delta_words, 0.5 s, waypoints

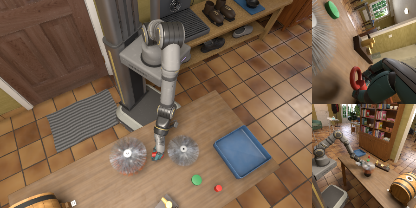R -4 906 238, -38 89 -24, 9 -23 -97, 17, tips 14 24 104, 17 54 105, 4 54 105. Base. Camera 956, 0 87 49, 100 0 0

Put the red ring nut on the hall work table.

R right 5 up 15 away 21 tipnear 17 cw 24 tipright 22 close 14t500517494i500490497m500492497 B500500500
